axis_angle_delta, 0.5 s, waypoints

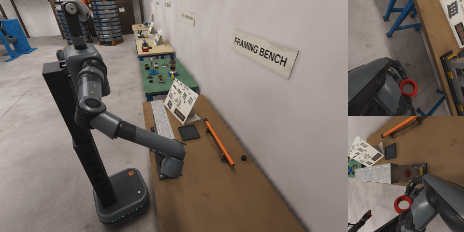R 217 -523 356, -31 94 -12, 58 10 -81, 23, tips 17 19 108, 26 73 109, 6 44 68, -13 41 60. L 68 218 151, 28 -91 -30, -46 -40 80, 23, tips 17 -19 108, 26 -73 109, 6 -45 67, -13 -42 59. Base. Camera 19 -1107 984, 38 73 -57, 88 -48 -3

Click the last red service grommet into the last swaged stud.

right position: -2.1 2.4 -10.3; rotation: -0.89 0.39 -0.25 14.0; gripper: 0.8; thumb: 0.0 0.6 -0.2; index: 0.0 -0.5 -0.2; middle: 0.0 0.1 -0.3; ring: 0.0 0.0 -0.1
left position: 7.3 -7.4 -0.2; rotation: -0.76 0.59 -0.27 16.2; gripper: 0.8; thumb: 0.2 -0.4 -0.1; index: -0.1 0.6 -0.1; middle: 0.0 0.0 -0.2; ring: 0.0 0.0 -0.1
base: 0.0 0.0 0.0
